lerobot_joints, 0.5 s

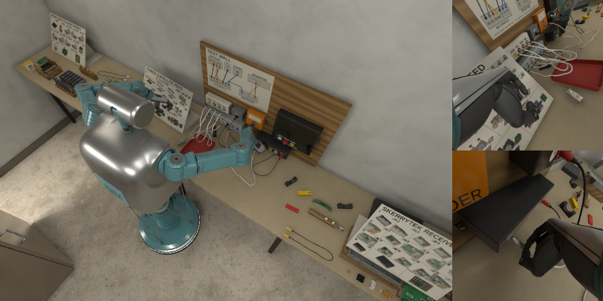R joints 81 40 -113 66 64 -59 133, 572 -376 37, 19 27 -94, 10 -96 -25, 0, tips 18 38 107, 20 53 109, 6 46 63. L joints 54 68 -62 121 74 -49 22, 413 202 184, -14 -23 -96, -84 54 0, 10, tips 17 -29 106, 18 -65 108, 6 -43 74. Torso joints 366. Base. Camera -274 -700 1418, 45 29 -84, 55 -83 1
{"right_j1.pos": 81.1, "right_j2.pos": 39.6, "right_j3.pos": -112.8, "right_j4.pos": 66.1, "right_j5.pos": 63.6, "right_j6.pos": -59.4, "right_j7.pos": 133.4, "right_grip.pos": 0, "right_thumb_x.pos": 17.6, "right_thumb_y.pos": 37.6, "right_thumb_z.pos": 106.9, "right_index_x.pos": 19.5, "right_index_y.pos": 52.8, "right_index_z.pos": 108.7, "right_middle_x.pos": 6.3, "right_middle_y.pos": 45.6, "right_middle_z.pos": 62.6, "left_j1.pos": 53.5, "left_j2.pos": 67.8, "left_j3.pos": -62.1, "left_j4.pos": 121.5, "left_j5.pos": 73.6, "left_j6.pos": -48.6, "left_j7.pos": 22.1, "left_grip.pos": 11, "left_thumb_x.pos": 17.4, "left_thumb_y.pos": -29.2, "left_thumb_z.pos": 105.8, "left_index_x.pos": 17.5, "left_index_y.pos": -65.5, "left_index_z.pos": 107.6, "left_middle_x.pos": 6.1, "left_middle_y.pos": -43.2, "left_middle_z.pos": 73.6, "t1.pos": 365.7, "forward.pos": 0.0, "left.pos": 0.0, "turn_left.pos": 0.0}

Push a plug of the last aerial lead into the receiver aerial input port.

{"right_j1.pos": 82.2, "right_j2.pos": 39.5, "right_j3.pos": -111.9, "right_j4.pos": 66.0, "right_j5.pos": 64.2, "right_j6.pos": -60.4, "right_j7.pos": 132.4, "right_grip.pos": 0, "right_thumb_x.pos": 19.1, "right_thumb_y.pos": 52.6, "right_thumb_z.pos": 97.4, "right_index_x.pos": 21.9, "right_index_y.pos": 38.0, "right_index_z.pos": 98.4, "right_middle_x.pos": 6.3, "right_middle_y.pos": 45.6, "right_middle_z.pos": 62.7, "left_j1.pos": 53.6, "left_j2.pos": 67.8, "left_j3.pos": -62.0, "left_j4.pos": 121.4, "left_j5.pos": 73.8, "left_j6.pos": -48.6, "left_j7.pos": 22.0, "left_grip.pos": 11, "left_thumb_x.pos": 17.3, "left_thumb_y.pos": -29.0, "left_thumb_z.pos": 105.9, "left_index_x.pos": 17.5, "left_index_y.pos": -65.3, "left_index_z.pos": 107.5, "left_middle_x.pos": 5.8, "left_middle_y.pos": -43.6, "left_middle_z.pos": 73.6, "t1.pos": 365.5, "forward.pos": 0.0, "left.pos": -0.2, "turn_left.pos": 0.0}
